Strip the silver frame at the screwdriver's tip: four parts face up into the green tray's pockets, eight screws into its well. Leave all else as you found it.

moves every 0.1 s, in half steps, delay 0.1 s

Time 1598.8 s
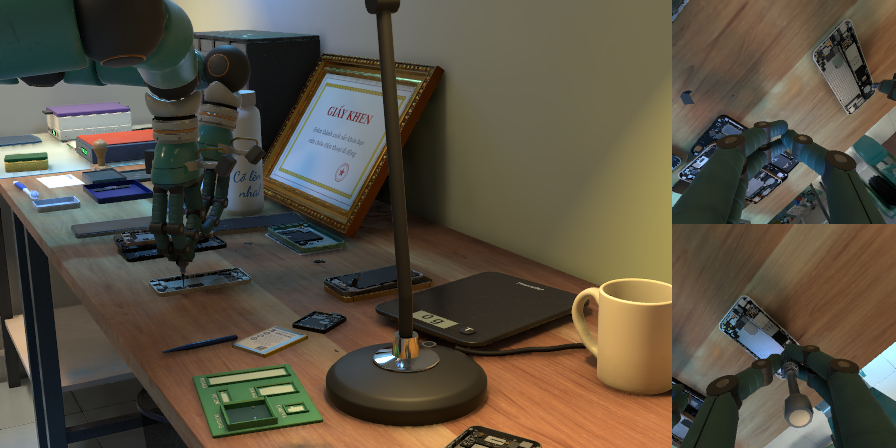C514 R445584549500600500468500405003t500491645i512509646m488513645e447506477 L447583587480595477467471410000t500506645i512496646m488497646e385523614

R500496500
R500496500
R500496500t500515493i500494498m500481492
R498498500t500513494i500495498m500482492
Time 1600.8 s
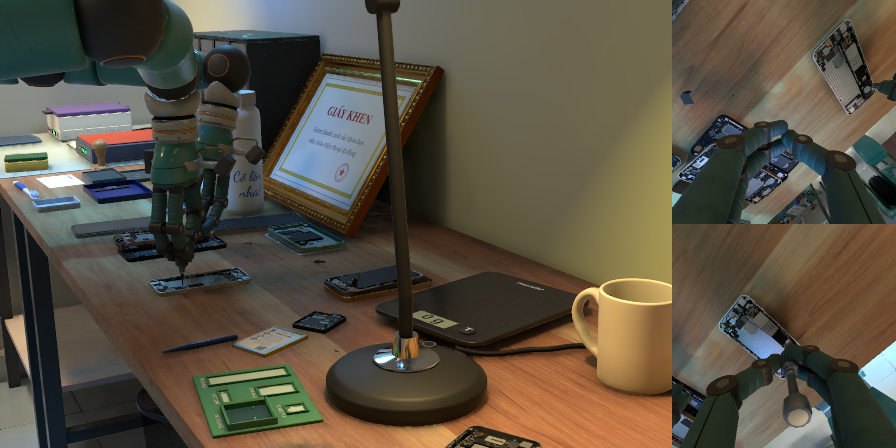C514 R445584549500600500468500405003t500491645i512509646m488513645e447506477 L447583587480595477467471410000t500506645i512496646m488497646e385523614

hold
hold
hold
hold
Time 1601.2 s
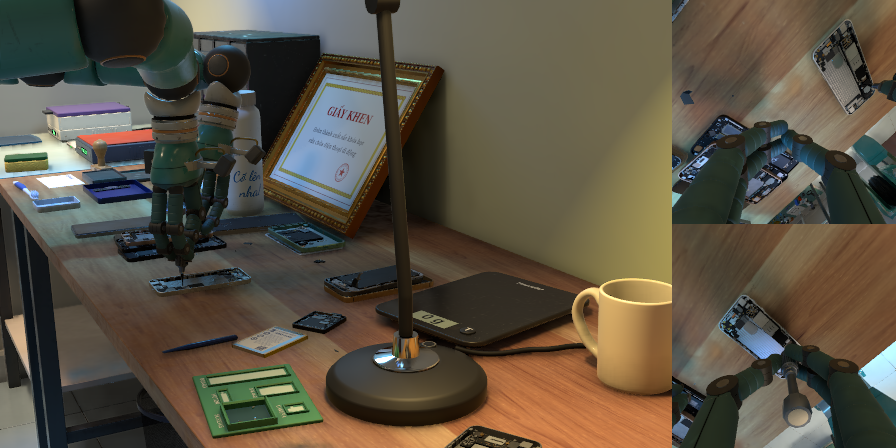C514 R445584549500600500468500405003t500491645i512509646m488513645e447506477 L447583587480595477467471410000t500506645i512496646m488497646e385523614

hold
R500502500
R500498500
hold
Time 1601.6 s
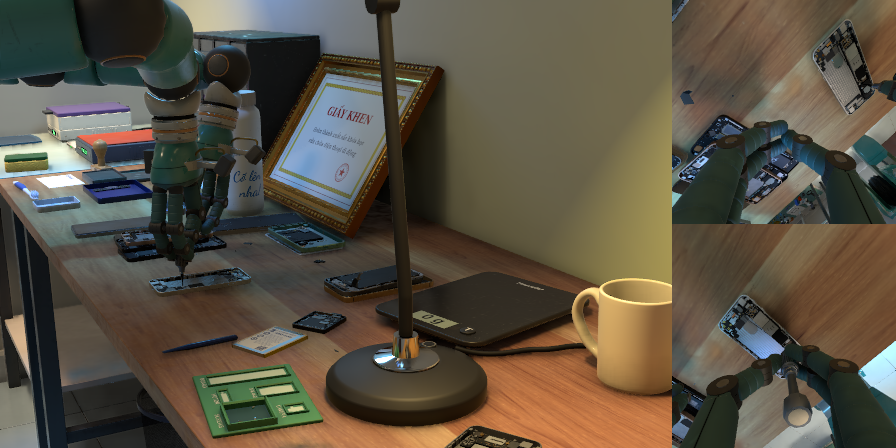C514 R445584549500600500468500405003t500491645i512509646m488513645e447506477 L447583587480595477467471410000t500506645i512496646m488497646e385523614

Rt500518491i500492496m500479490
R500500500t500514494i500495498m500482492
R500502500
R500504500
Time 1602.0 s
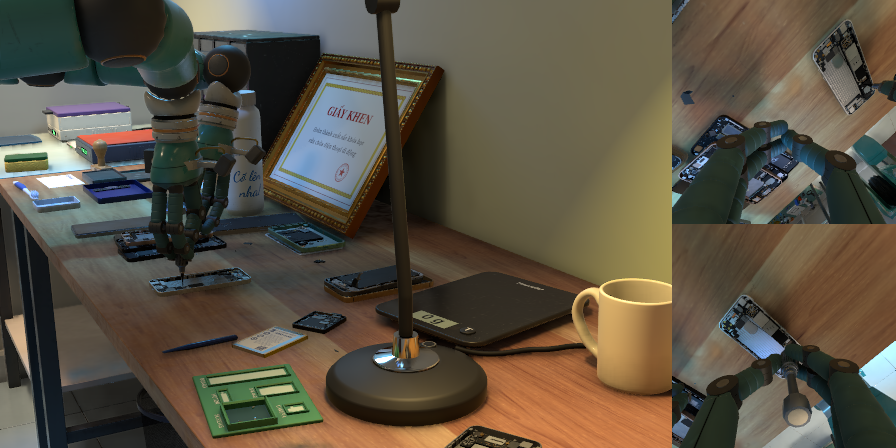C514 R445584549500600500468500405004t500490645i512509646m488513645e447506477 L447583587480595477467471410000t500506645i512496646m488497646e385523614

R500504500
Rt500515493i500494498
R500504500t500518491i500492497m500480491
Rt500520490i500491496m500478490
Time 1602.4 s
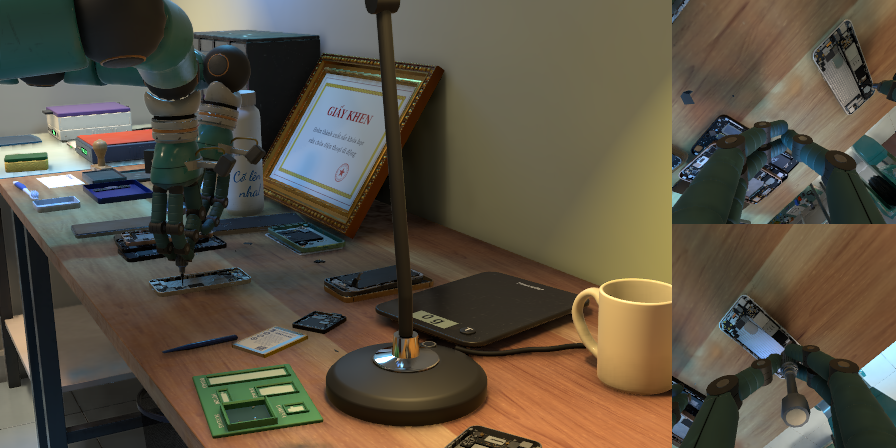C514 R445584549500600500468500405004t500490645i512509646m488513645e447506477 L447583587480595477467471410000t500506645i512496646m488497646e385523614

Rt500521488i500490495m500478489
Rt500521489
Rt500520489i500490496
R500504500
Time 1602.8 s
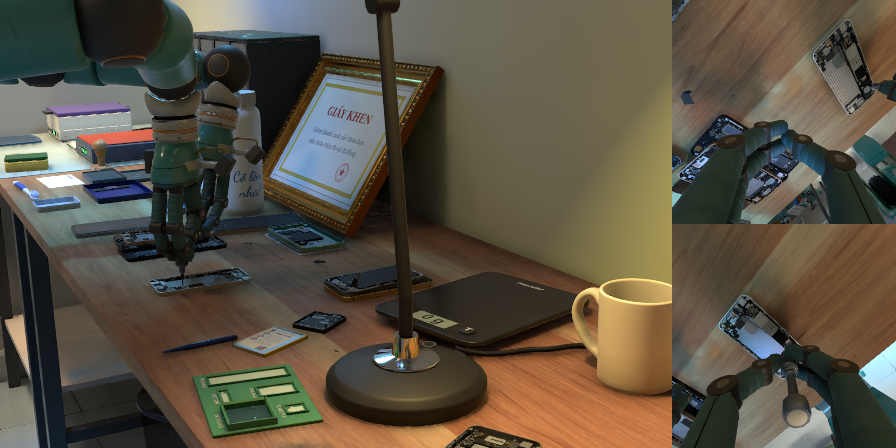C514 R445584549500600500468500405003t500491645i512509646m488513645e447506477 L447583587480595477467471410000t500506645i512496646m488497646e385523614

hold
hold
hold
hold
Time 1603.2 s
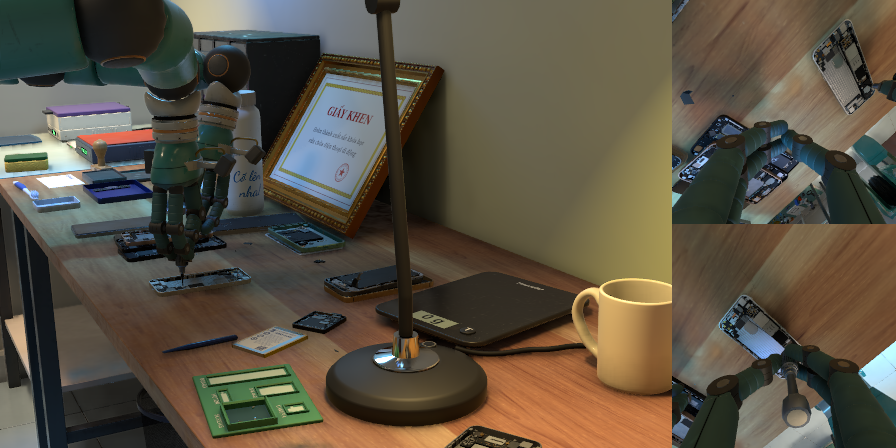C514 R445584549500600500468500405003t500491645i512509646m488513645e447506477 L447583587480595477467471410000t500506645i512496646m488497646e385523614

hold
hold
hold
hold
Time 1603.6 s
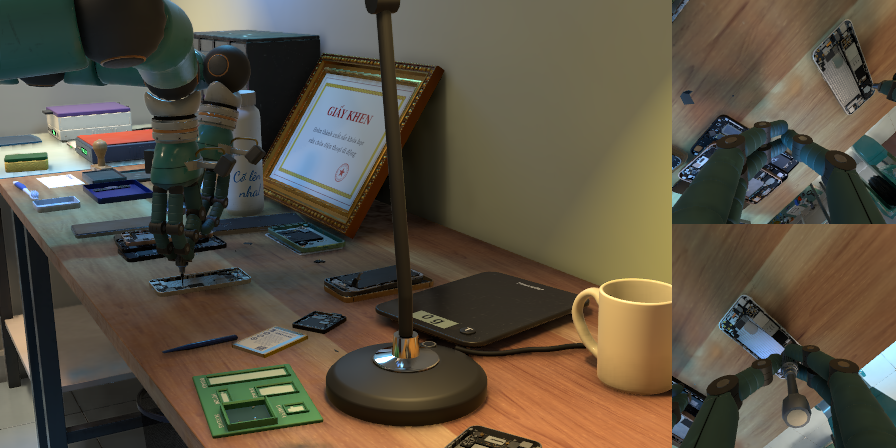C514 R445584549500600500468500405003t500491645i512509646m488513645e447506477 L447583587480595477467471410000t500506645i512496646m488497646e385523614

R500502500
R500500500
R500498500
R500496500t500518491i500492497m500479491
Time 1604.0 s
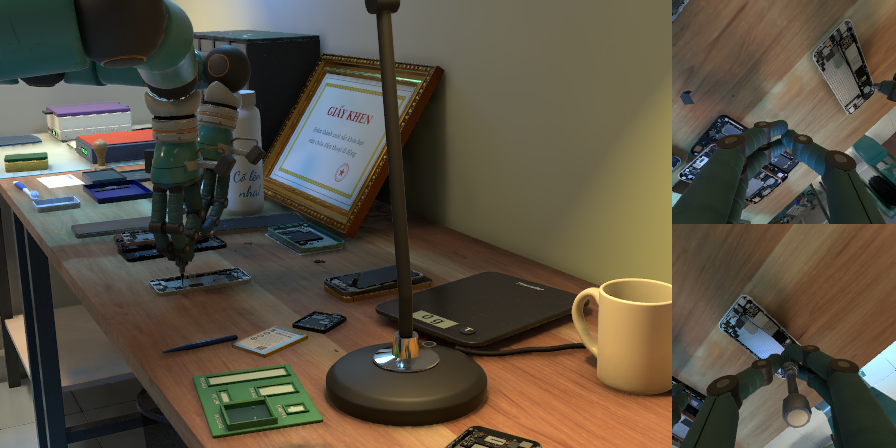C514 R445584549500600500468500405003t500491645i512509646m488513645e447506477 L447583587480595477467471410000t500506645i512496646m488497646e385523614

R500492500t500514493i500495498m500482492
R500488500
R500488500500508500500e498486500
R500492498500542500500e498486500
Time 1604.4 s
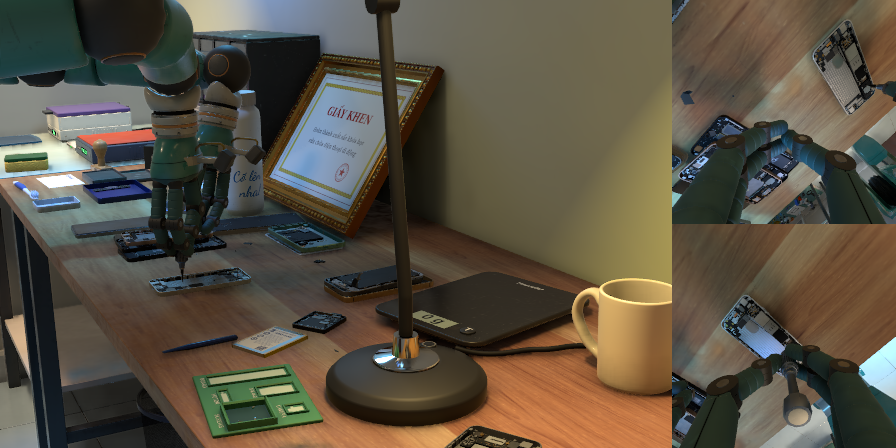C514 R445582549500600500466500406004t500490645i512509646m488513646e447504477 L447583587480595477467471410000t500506645i512496646m488497646e385523614

R499498496500580500500e499492496
R499502496500600500500
R499500496500602500500t500516492i500493497m500481491e500494498
R500498498500602500500t500518490i500491496m500479490
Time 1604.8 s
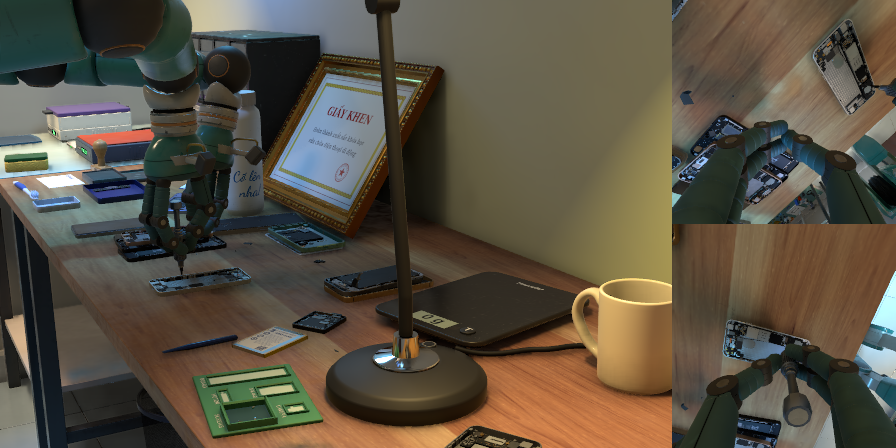C514 R445582548500600500416500446004t500490645i512509646m488513646e446503477 L447583587480595477467471410000t500506645i512496646m488497646e385523614

R497500496500604500500t500521489i500489495m500477489e498492502
R498500498500604500500
R496500499500602500500t500520489e498490500
R496502499500602500500i500490496
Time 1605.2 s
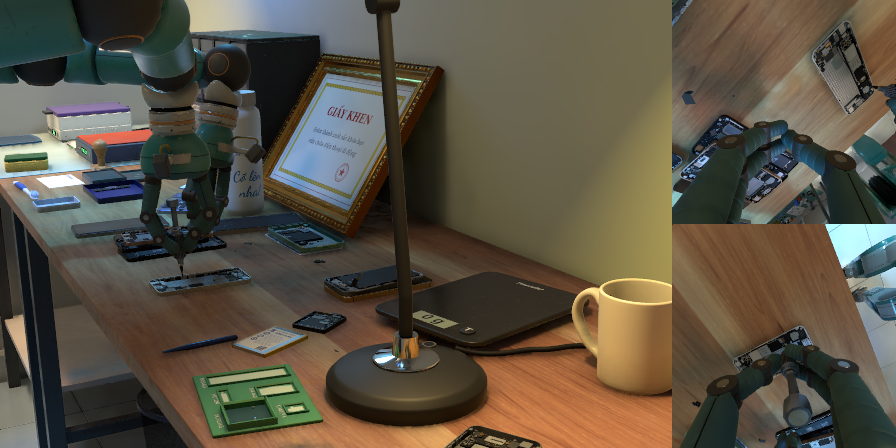C514 R444582548500600499402500519003t500491645i512509646m488513645e446501477 L447583587480595477467471410000t500506645i512496646m488497646e385523614

R496498501502604500500e498490502
R496500501502604500500
R496500501500604500500e498492502
R496498501500604500500
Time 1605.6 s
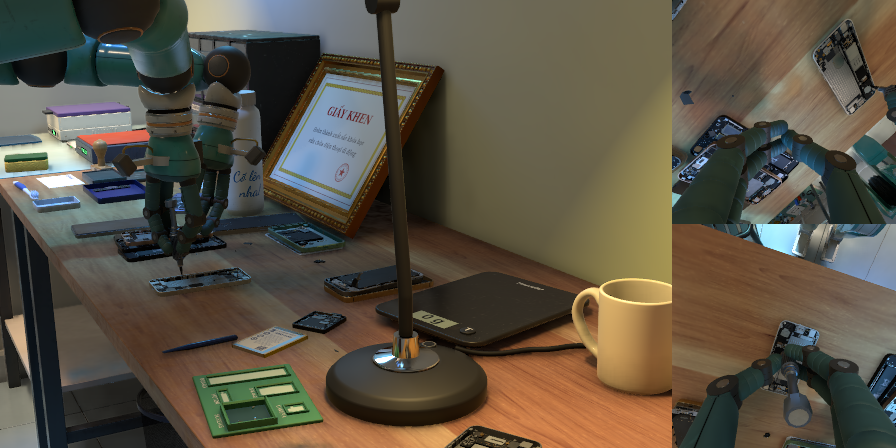C514 R444582548500600500442500582003t500491645i512509646m488513645e446500477 L447583587480595477467471410000t500506645i512496646m488497646e385523614

R496500503500602500500e497488507
R498500502500602500500
R499500504502596500500
R498500502502562500500
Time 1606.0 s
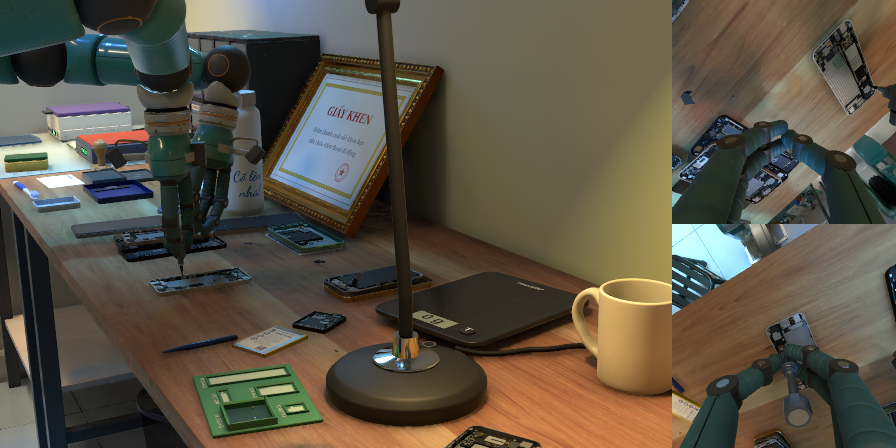C514 R443582548500600500512500599003t500491645i512509646m488513645e445498478 L447583587480595477467471410000t500506645i512496646m488497646e385523614

R500500500
Rt500518491i500492497m500479490
Rt500514493i500495498m500482492
hold
hold
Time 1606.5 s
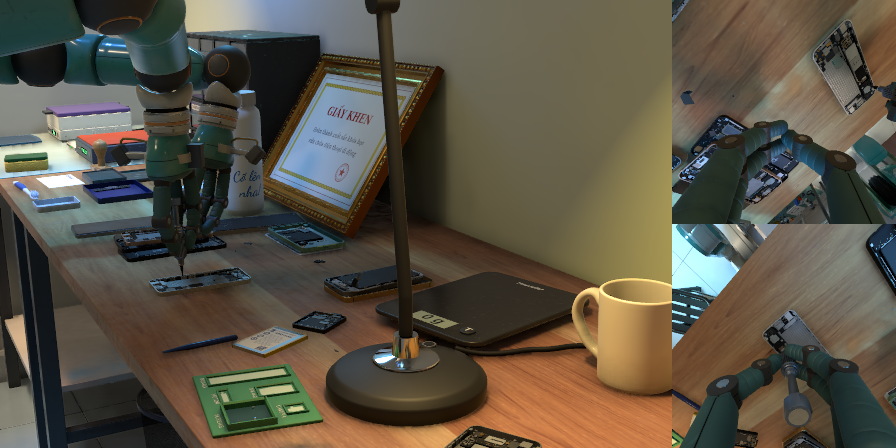C514 R443582548500600500522500597004t500490645i512509646m488513646e445498478 L447583587480595477467471410000t500506645i512496646m488497646e385523614

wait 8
R500500502500544500500e497488507
R499500504500588500500
R499498506500604500500t500515493i500494498
R501500504500604502500t500517492i500492497m500480491e499490506
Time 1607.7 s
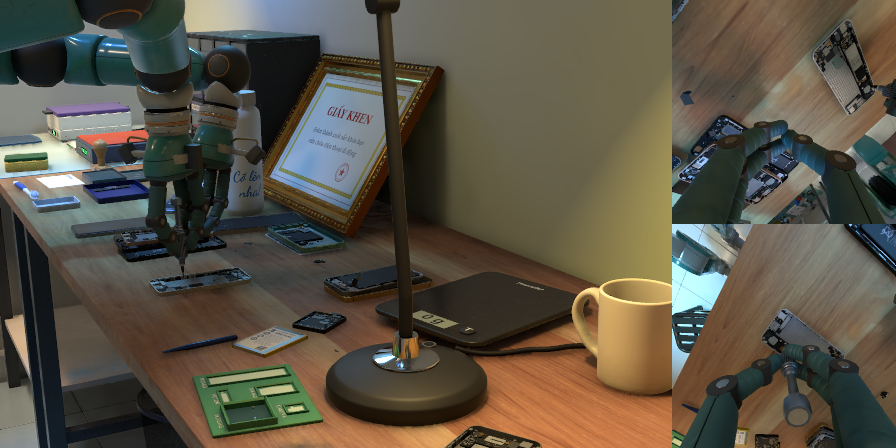C514 R443582549500600500551500586004t500490645i512509646m488513646e445496479 L447583587480595477467471410000t500506645i512496646m488497646e385523614

R503500504502606500500t500520490i500490496m500478490
R503498504502606500500t500521489i500490495m500477489
R502500502500606500500e495486505
R504500501500606500500
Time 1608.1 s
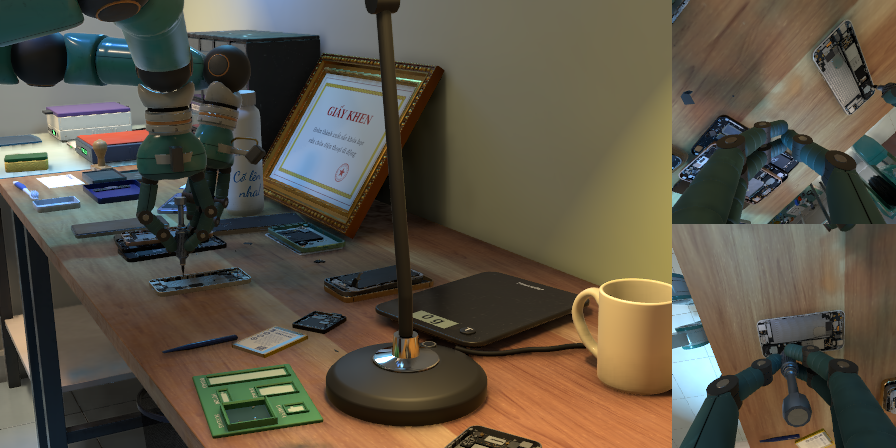C514 R443582550500600500599500516003t500491645i512508646m488513645e444494481 L447583587480595477467471410000t500506645i512496646m488497646e385523614

R505498503500604500500
R504500501502604500500e495486507
R504500499502606500500
R502500500502598500500
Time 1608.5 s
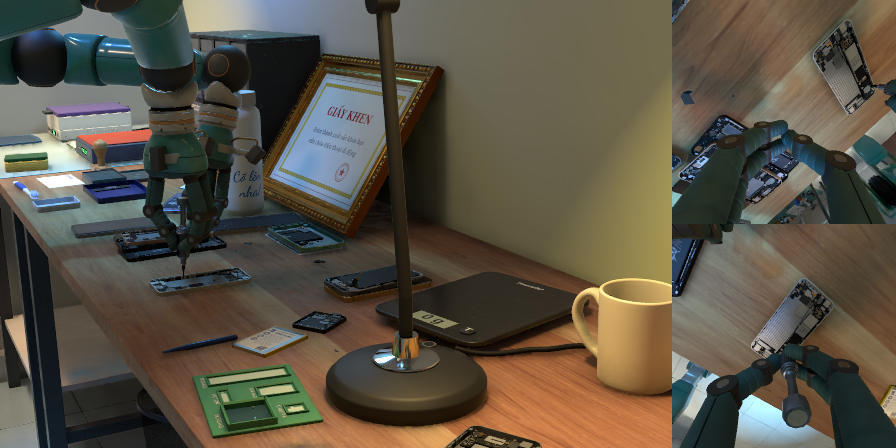C514 R444582550500600500587500451003t500491645i512508646m488513645e443492482 L447583587480595477467471410000t500506645i512496646m488497646e385523614

R502506500500562500500
R500508500500524500500
R500510500t500518491i500492497m500479490
R500508500t500514493i500496498m500482492
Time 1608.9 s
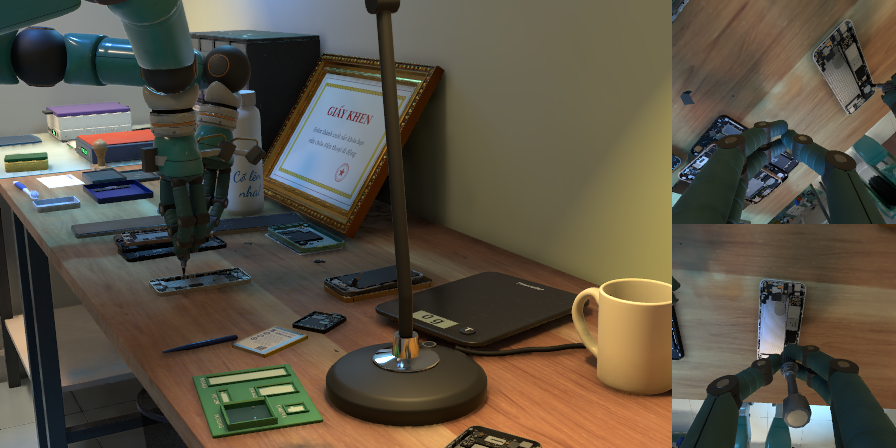C514 R445583550500600500555500416003t500491645i512508646m488513645e443491483 L447583587480595477467471410000t500506645i512496646m488497646e385523614

R500506500
R500506500
Ri500495498
R500502500
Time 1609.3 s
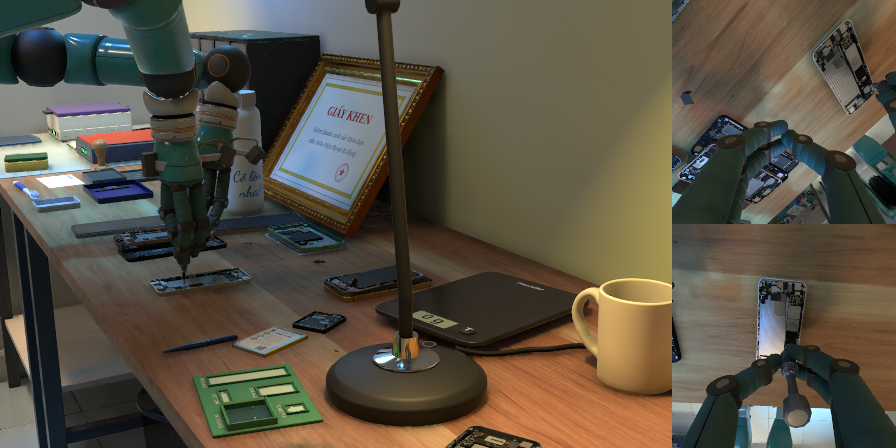C514 R445584550500600500555500416004t500490645i512509646m488513646e443492483 L447583587480595477467471410000t500506645i512496646m488497646e385523614

R500502500
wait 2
Rt500516492i500493497m500481491
Rt500515493i500494498
Rt500517491i500492497m500480490
Rt500520490i500491497m500478490
Rt500521489i500490496m500478489
Rt500519490i500492496m500479490
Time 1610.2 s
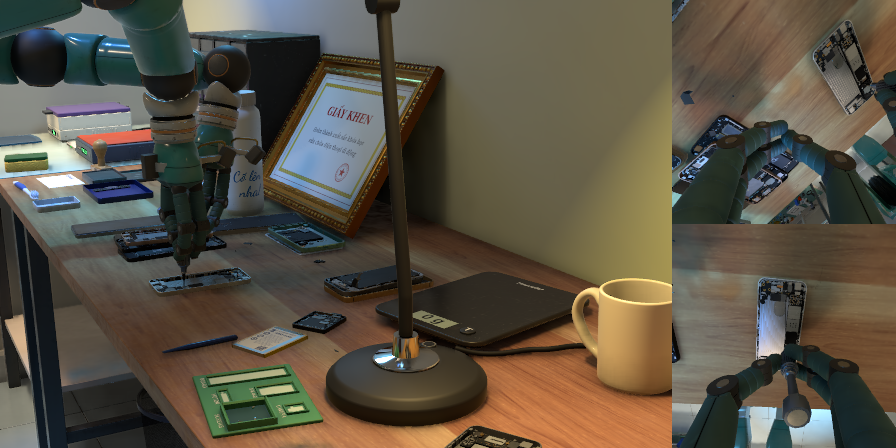C514 R445585550500600500555500416003t500491645i512509646m488513645e443492483 L447583587480595477467471410000t500506645i512496646m488497646e385523614

Rt500521489i500490496m500478489
hold
Rt500518490i500492497m500479490
R500500500t500521489i500490496m500478489
R500496500
R500492500t500519490i500492496m500479490
Rt500514493i500496498m500482492
hold
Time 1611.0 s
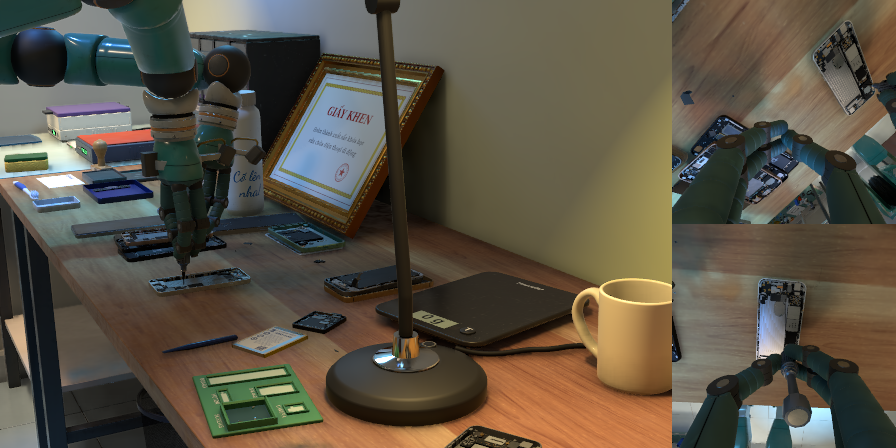C514 R445584550500600500555500416003t500491645i512509646m488513645e443492483 L447583587480595477467471410000t500506645i512496646m488497646e385523614

R498498500
Ri500495498
R498500498
R500504498
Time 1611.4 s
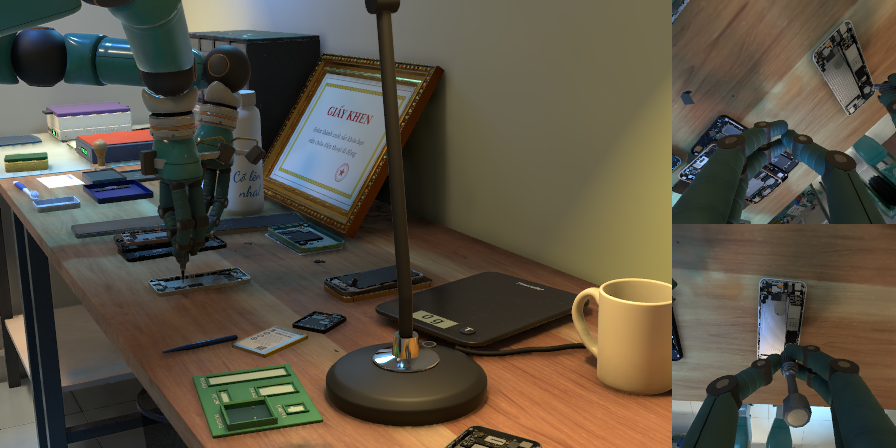C514 R444584550500600500555500416004t500490645i512509646m488513645e443491483 L447583587480595477467471410000t500506645i512496646m488497646e385523614

R500506500
Re497494507
R500504500
hold
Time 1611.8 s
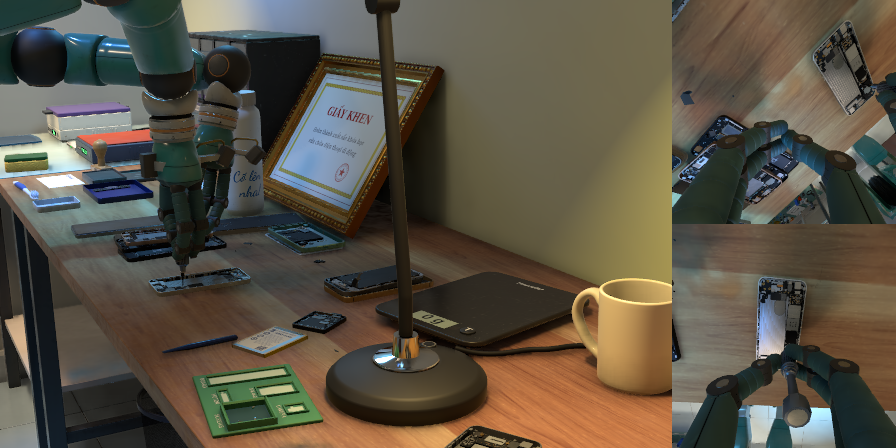C514 R444584550500600500555500416004t500490645i512509646m488513645e443491484 L447583587480595477467471410000t500506645i512496646m488497646e385523614

hold
Rt500517492i500493498m500481491
Rt500519490i500492496m500479490
Rt500520490i500491497m500478490
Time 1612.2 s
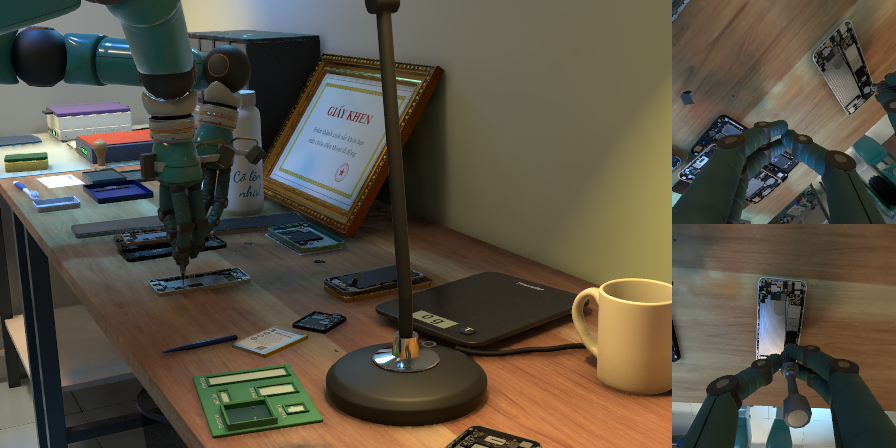C514 R444584550500600500555500416003t500490645i512509646m488513645e443491484 L447583587480595477467471410000t500506645i512496646m488497646e385523614

Rt500521489i500490496m500478489
hold
Rt500518490i500492496m500479490
Rt500521489i500490496m500478489
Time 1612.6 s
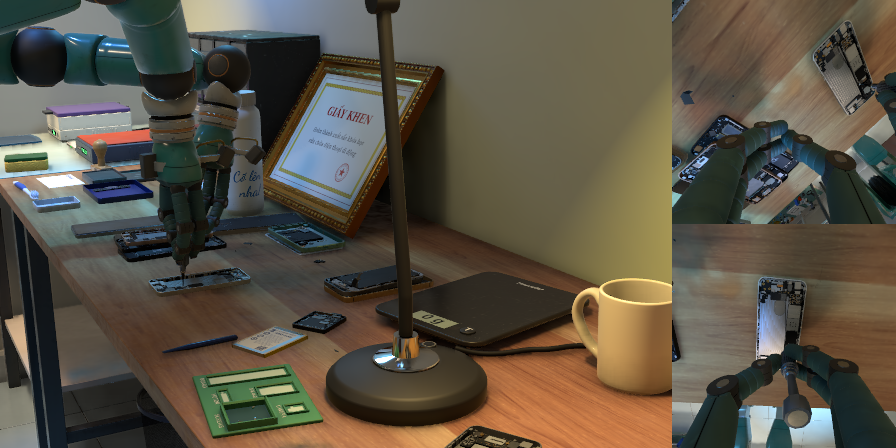C514 R444584550500600500555500416003t500490645i512509646m488513645e443491484 L447583587480595477467471410000t500506645i512496646m488497646e385523614

hold
hold
hold
R500500500
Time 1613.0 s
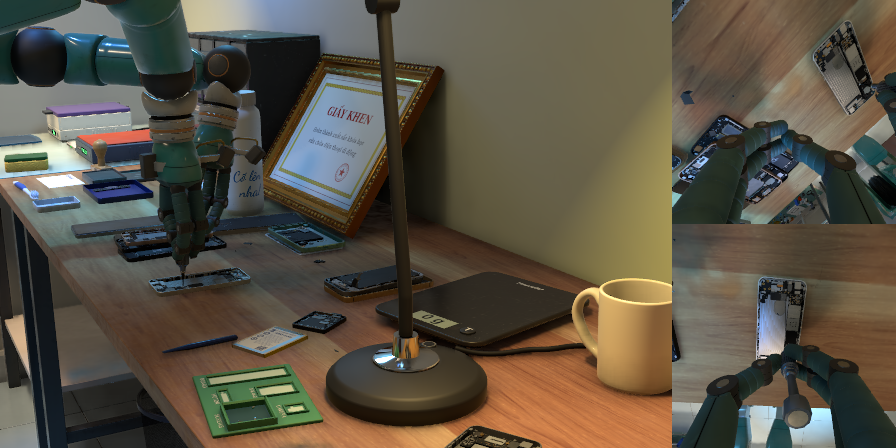C514 R444584550500600500555500416003t500491645i512509646m488513645e443491484 L447583587480595477467471410000t500506645i512496646m488497646e385523614

R500498500
hold
Rt500515493i500495498m500481492
R500500500t500514493i500496498m500482492
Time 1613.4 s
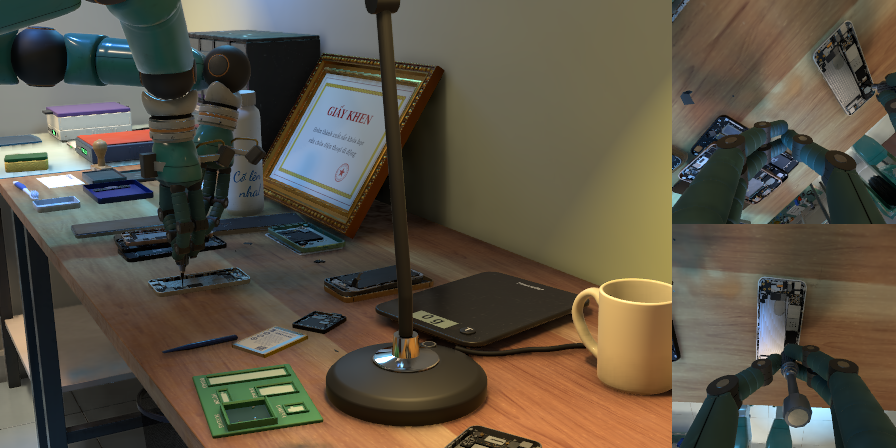C514 R444584550500600500555500416003t500491645i512509646m488513645e443491483 L447583587480595477467471410000t500506645i512496646m488497646e385523614

R500502500
R500504500
hold
R500504500t500516493i500494498
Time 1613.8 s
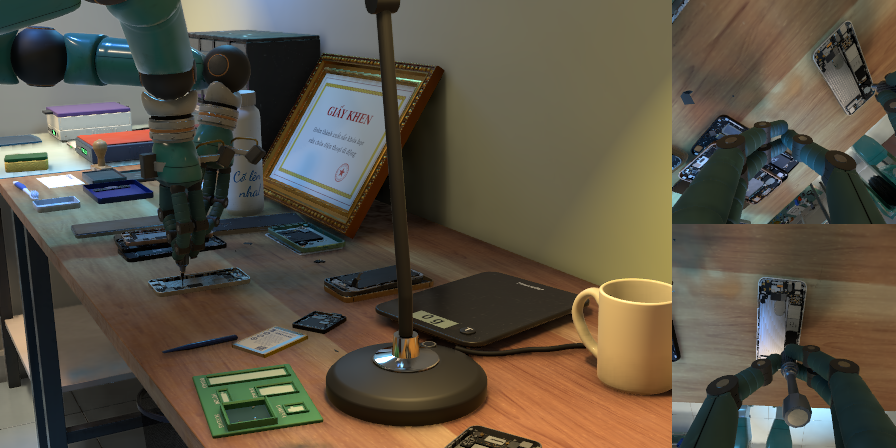C514 R444584550500600500555500416004t500490645i512509646m488513645e443491483 L447583587480595477467471410000t500506645i512496646m488497646e385523614

Rt500518491i500492497m500480491
Rt500520489i500491496m500478489
Rt500521489i500490496
hold
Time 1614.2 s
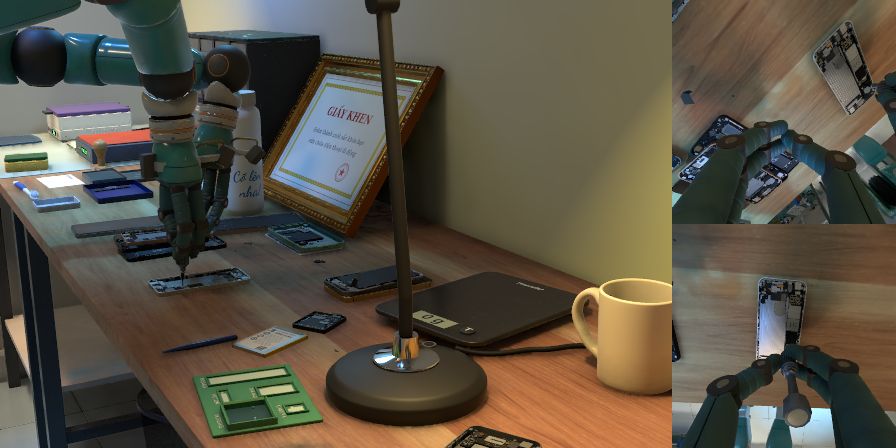C514 R444584550500600500555500416003t500491645i512509646m488513645e443491483 L447583587480595477467471410000t500506645i512496646m488497646e385523614

hold
hold
hold
hold
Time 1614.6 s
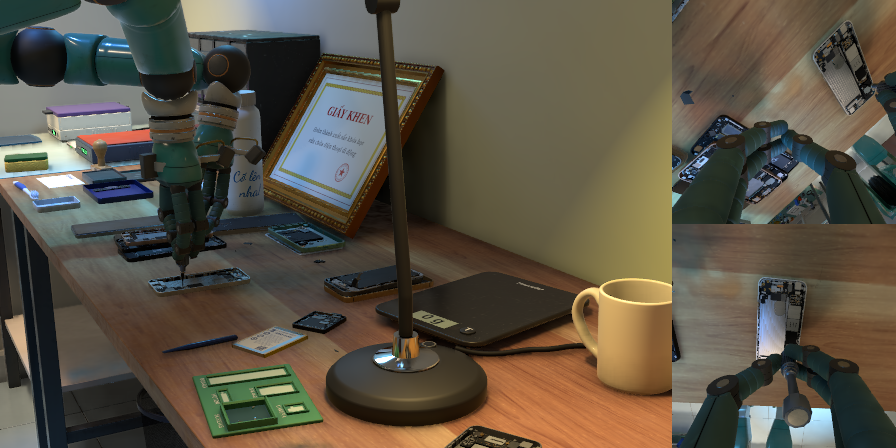C514 R444584550500600500555500416003t500491645i512509646m488513645e443491483 L447583587480595477467471410000t500506645i512496646m488497646e385523614

hold
hold
hold
hold
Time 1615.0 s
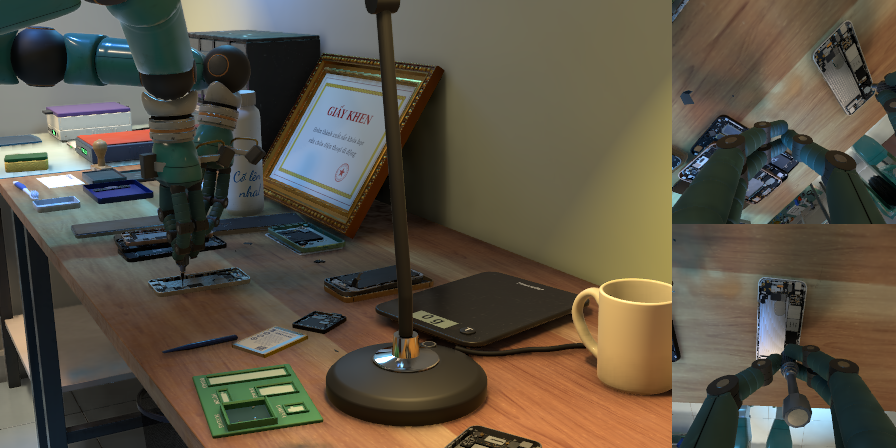C514 R444584550500600500555500416003t500491645i512509646m488513645e443491484 L447583587480595477467471410000t500506645i512496646m488497646e385523614

hold
R498498500
R498494500
Rt500518490i500492497m500479490
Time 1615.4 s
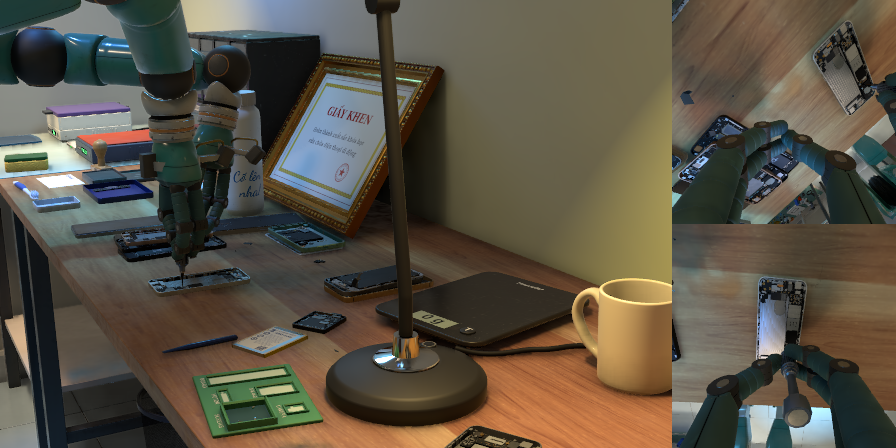C514 R444584550500600500555500416003t500491645i512509646m488513645e443491484 L447583587480595477467471410000t500506645i512496646m488497646e385523614

Rt500514493i500496498m500482492
hold
hold
R500502498
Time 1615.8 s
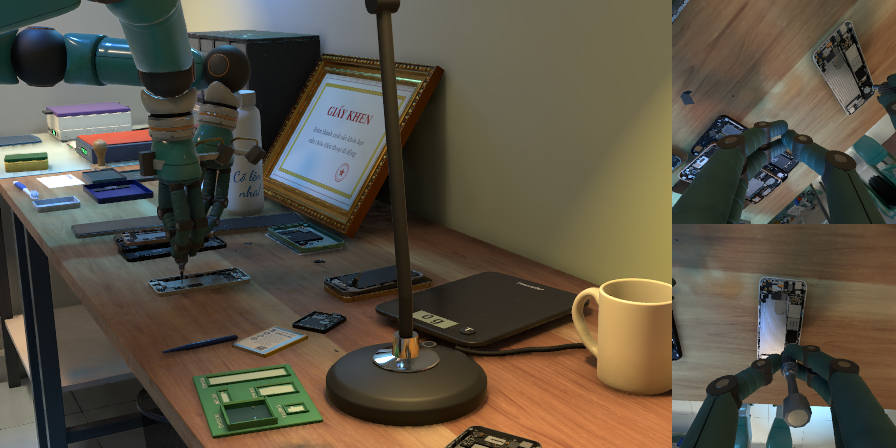C514 R444584550500600500555500416004t500490645i512509646m488513645e443491483 L447583587480595477467471410000t500506645i512496646m488497646e385523614

hold
R500504500
R500504500
R500504500
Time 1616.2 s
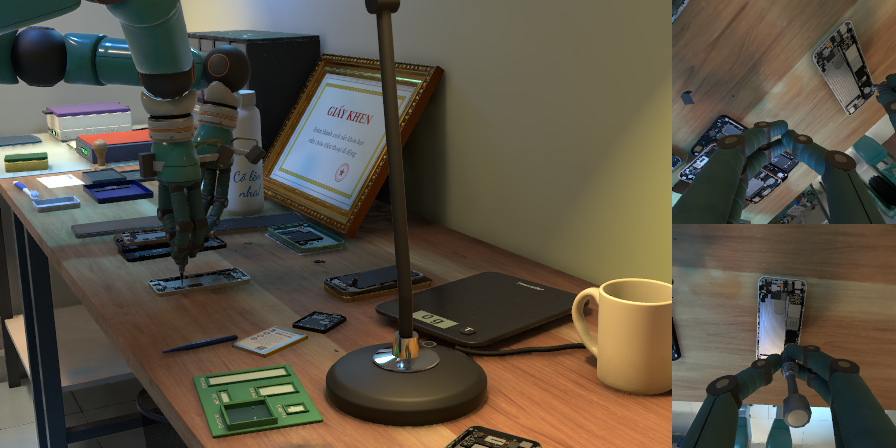C514 R444584550500600500555500416004t500490645i512509646m488513645e443491483 L447583587480595477467471410000t500506645i512496646m488497646e385523614

R500504500
hold
Rt500517492i500494498m500481491
Rt500519490i500492497m500479490
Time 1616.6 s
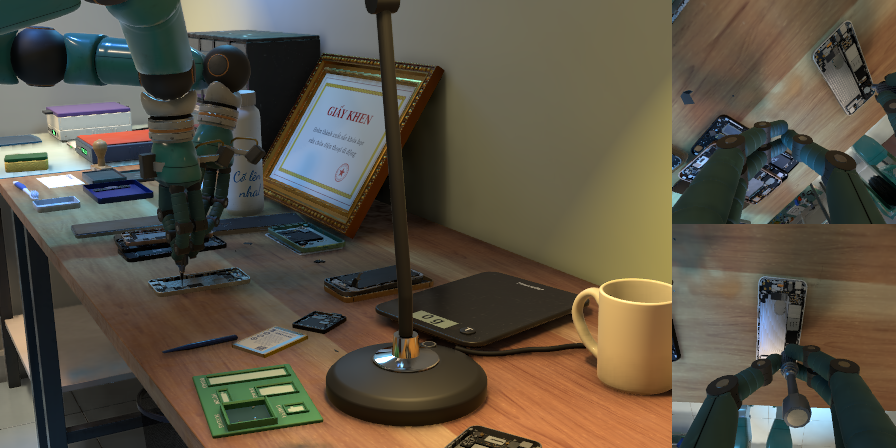C514 R444584550500600500555500416004t500490645i512509646m488513645e443491483 L447583587480595477467471410000t500506645i512496646m488497646e385523614

Rt500521489i500490496m500478489
hold
hold
hold
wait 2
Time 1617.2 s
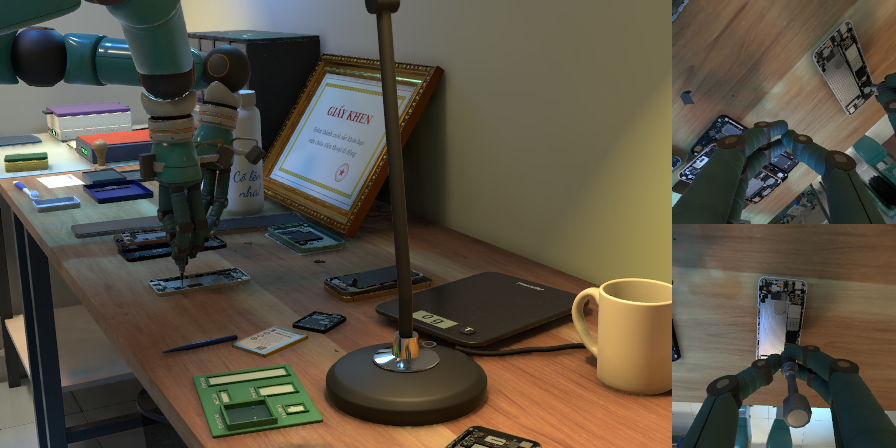C514 R444584550500600500555500416003t500491645i512509646m488513645e443491483 L447583587480595477467471410000t500506645i512496646m488497646e385523614

hold
hold
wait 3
R500500500
R500498500
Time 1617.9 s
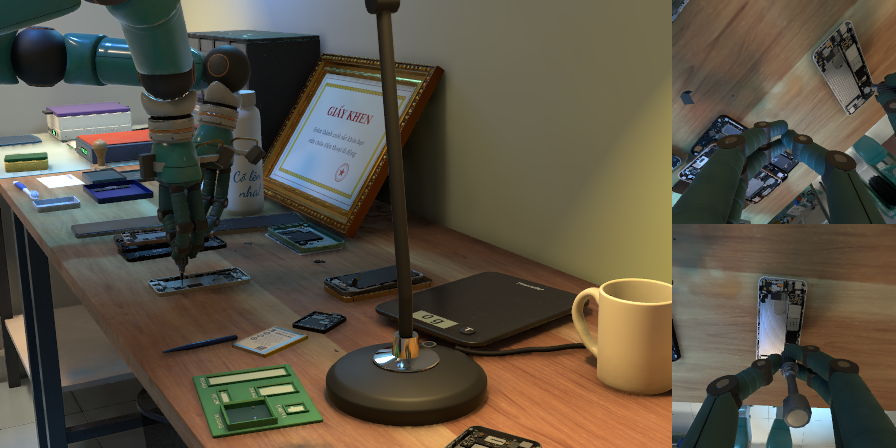C514 R444584550500600500555500416003t500491645i512509646m488513645e443491483 L447583587480595477467471410000t500506645i512496646m488497646e385523614

Rt500518490i500493497m500479490
Rt500514493i500496499m500482492
R500500498
R500502498
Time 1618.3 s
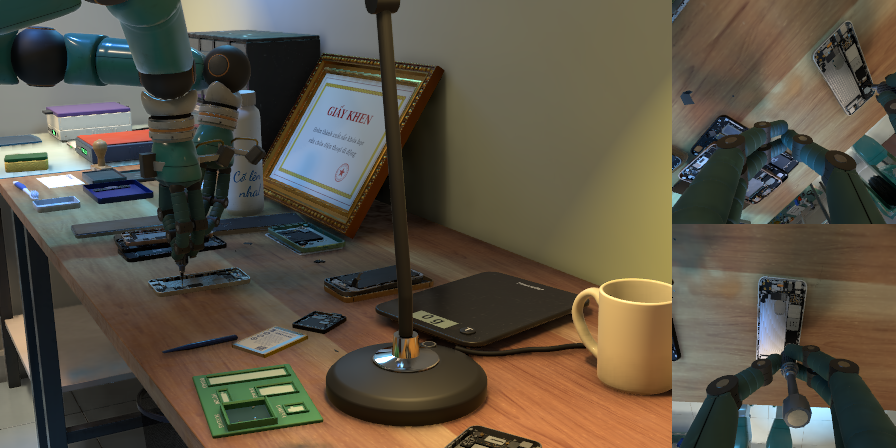C514 R444584550500600500555500416003t500490645i512509646m488513645e443491483 L447583587480595477467471410000t500506645i512496646m488497646e385523614

R500504500
R500504500
R500504500t500516493i500494498
Rt500518491i500493497m500480491
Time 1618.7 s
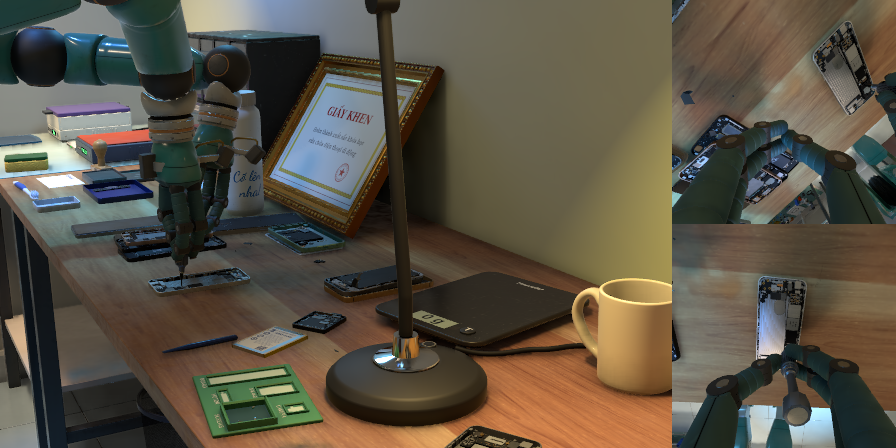C514 R444584550500600500555500416004t500490645i512509646m488513645e443491483 L447583587480595477467471410000t500506645i512496646m488497646e385523614

Rt500520489i500491496m500478489
Rt500521489i500490496
hold
hold
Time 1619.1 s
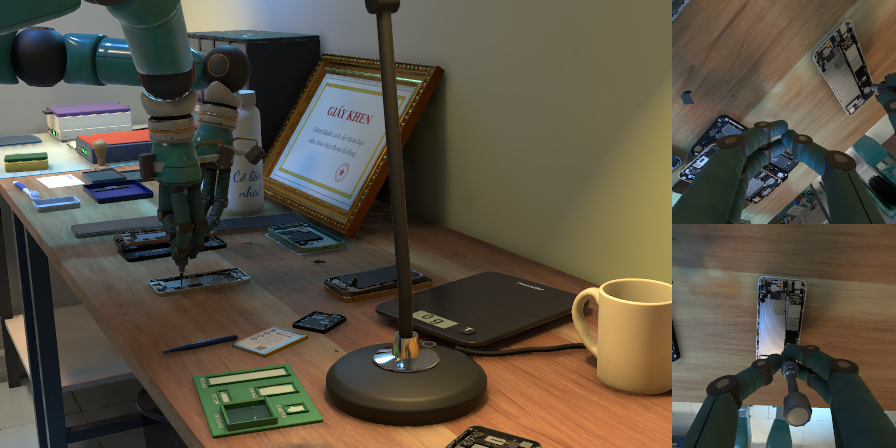C514 R444584550500600500555500416003t500491645i512509646m488513645e443491483 L447583587480595477467471410000t500506645i512496646m488497646e385523614

hold
hold
hold
hold
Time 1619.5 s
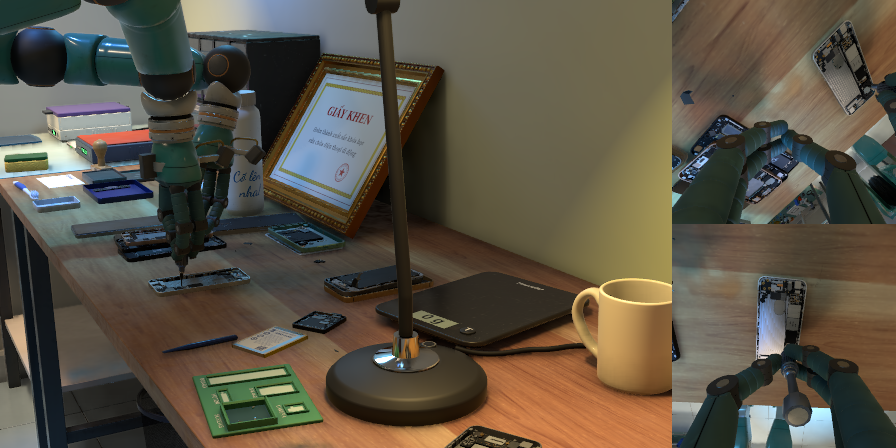C514 R444584550500600500555500416003t500491645i512509646m488513645e443491483 L447583587480595477467471410000t500506645i512496646m488497646e385523614

hold
hold
hold
hold
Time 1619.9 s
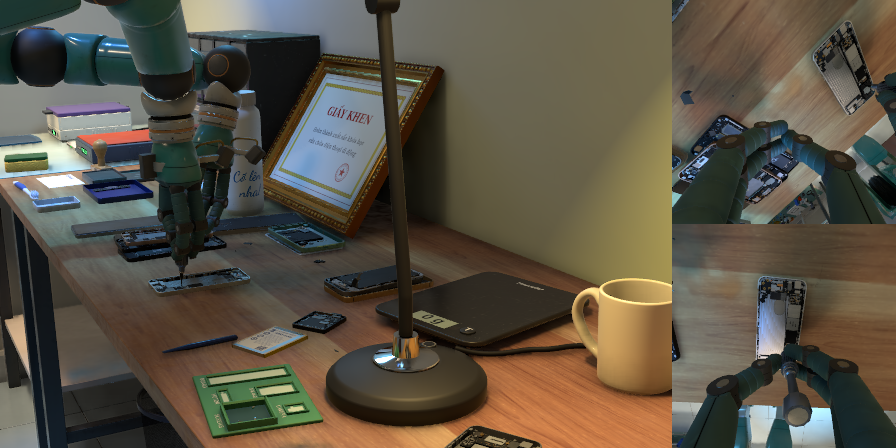C514 R444584550500600500555500416003t500491645i512509646m488513645e443491483 L447583587480595477467471410000t500506645i512496646m488497646e385523614

R500500500
R500498500
Rt500518491i500493497m500479491
Rt500514493i500496498m500482492
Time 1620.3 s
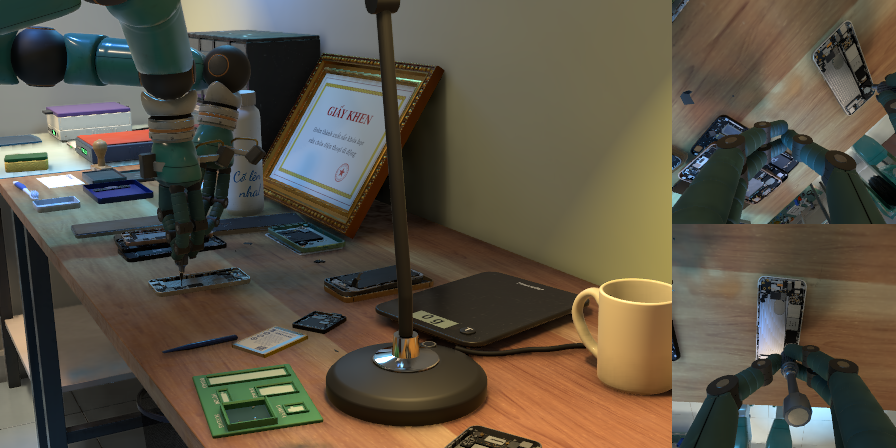C514 R444584550500600500555500416003t500491645i512509646m488513645e443491483 L447583587480595477467471410000t500506645i512496646m488497646e385523614

R500500500
R500502500
R502504500
R500504500
